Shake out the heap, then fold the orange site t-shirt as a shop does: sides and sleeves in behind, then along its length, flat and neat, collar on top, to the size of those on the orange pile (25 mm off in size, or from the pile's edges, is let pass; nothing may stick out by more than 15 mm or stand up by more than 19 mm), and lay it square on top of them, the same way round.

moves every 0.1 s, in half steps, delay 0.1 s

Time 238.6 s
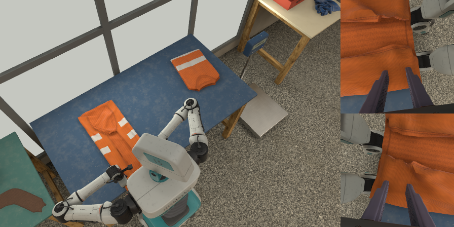C561 R483917392484598487440501580036e543840456 L447917366517598512560499420036e381849307

R498512495 L505510498
L501504498
hold
hold
hold
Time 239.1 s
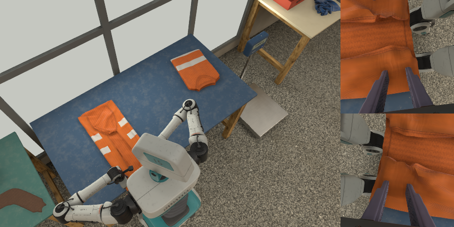C561 R483919391484598487440501580036e542841456 L448919365517598513560500420036e381850306

R500502500 L500502500
R500506500 L500506500
R500508500 L500508500
R500506500 L500506500
R500506500 L500506500
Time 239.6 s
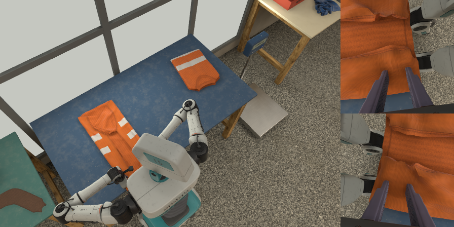C561 R483920391484598487440501580036e542842455 L448920365517598513560500420036e381850306

R500508500 L500508500
R500508500 L500508500
R500508500 L500506500
R500500500 L500500500
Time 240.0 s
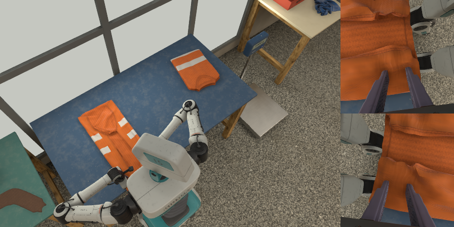C561 R482921391484598487440500580036e542842455 L448921365517598513560500420036e381851306

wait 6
L500502500
R500502500 L500504500
R500504500
R500504500500500500494 L500504500499500502494
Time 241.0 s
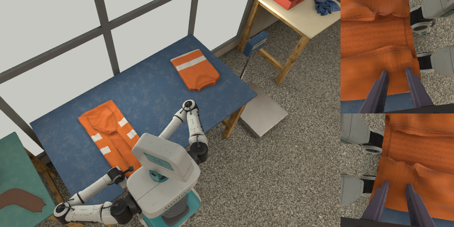C561 R483921391484598487440501580036e542842455 L448921365517598513560500420036e381851306

R500502500
L500504500500500500500
hold
R500504500500500500495 L500504500500500500495
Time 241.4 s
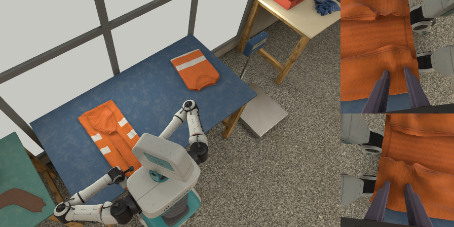C561 R482921391484598487440500580030e542842455 L448921365517598513560500420030e381851307

hold
R500502500500500500495 L500504500500500500494
hold
R500504500500500500497
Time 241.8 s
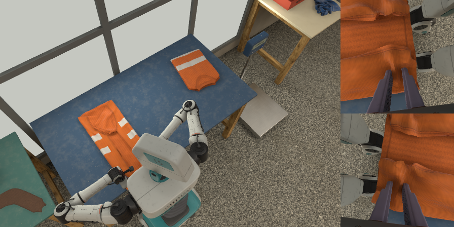C561 R482921391484598488440500580021e542843455 L448921365517598513560500420020e381851307

L500506500
R500502500500500500497 L500506500500500500495
L498504499
R500504500500500500494 L498504499500500500494
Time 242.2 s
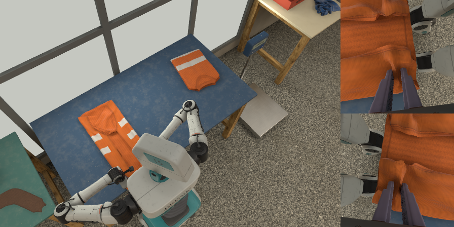C561 R482921391484598488440500580016e542843455 L448921365516598513560500420016e381851306

hold
R500502500500500500497 L500504500500500500497
hold
L501506498498500499497
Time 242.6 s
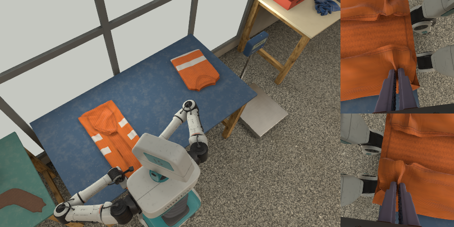C561 R482921391484598488440500580006e542843455 L448921366516598513560501420006e381851306

hold
R500504500500500500495 L501504498
hold
hold
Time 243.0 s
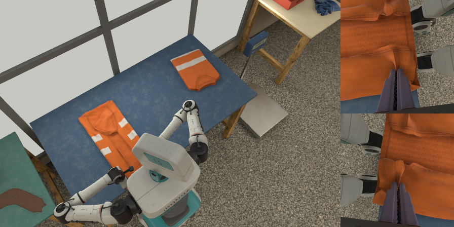C561 R482921391484598488440500580003e542843455 L448921366517598513560500420002e381851306

R500502500 L501506498500500500490
hold
hold
hold
